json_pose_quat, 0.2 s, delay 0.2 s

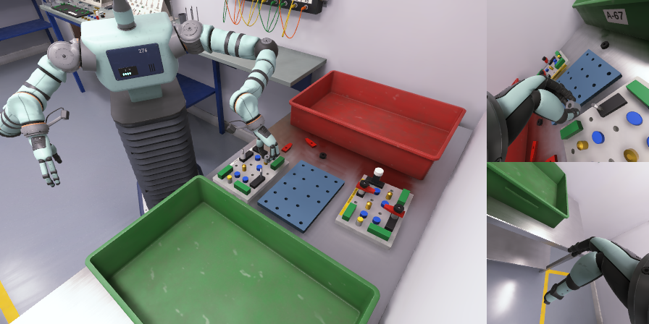R 509 -291 192, 0 0 -100, 100 0 0, 81, tips 13 -10 103, 18 89 104, 3 90 105. L 588 348 110, 0 1 -100, -80 -60 0, 12, tips 13 -27 104, 20 -51 105, 5 -52 105. Base. Camera 1290 36 783, -71 23 -67, 33 94 -3
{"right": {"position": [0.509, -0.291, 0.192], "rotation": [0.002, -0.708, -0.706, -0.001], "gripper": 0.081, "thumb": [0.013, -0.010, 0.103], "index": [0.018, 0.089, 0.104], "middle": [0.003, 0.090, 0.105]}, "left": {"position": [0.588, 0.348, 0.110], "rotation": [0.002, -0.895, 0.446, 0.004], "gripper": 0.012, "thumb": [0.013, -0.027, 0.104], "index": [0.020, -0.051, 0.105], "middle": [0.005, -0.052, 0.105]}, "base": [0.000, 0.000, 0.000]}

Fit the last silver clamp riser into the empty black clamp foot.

{"right": {"rotation": [0.002, -0.708, -0.706, -0.002]}, "left": {"position": [0.599, 0.325, 0.102], "rotation": [0.000, -0.895, 0.446, -0.001], "gripper": 0.000, "thumb": [0.013, -0.039, 0.100], "index": [0.019, -0.044, 0.103], "middle": [0.005, -0.045, 0.102]}}
